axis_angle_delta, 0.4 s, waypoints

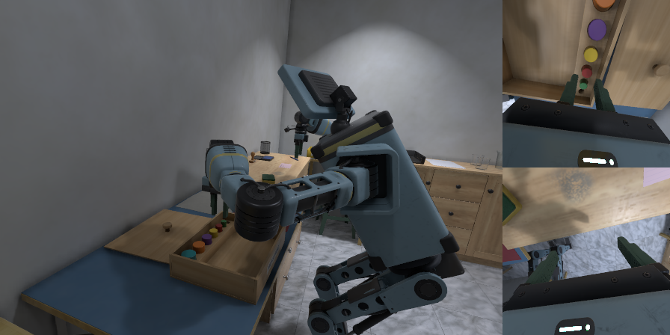R 357 -446 191, 0 0 -100, 0 -100 0, 110. L 482 291 106, 1 -1 -100, 100 -2 1, 31. Base. Camera 141 978 462, 32 -91 -25, -94 -34 5

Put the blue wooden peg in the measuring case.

right position: 0.0 0.0 0.0
left position: -0.2 -1.3 0.5; rotation: 0.00 0.00 -1.00 13.8
base: 0.0 0.0 0.0
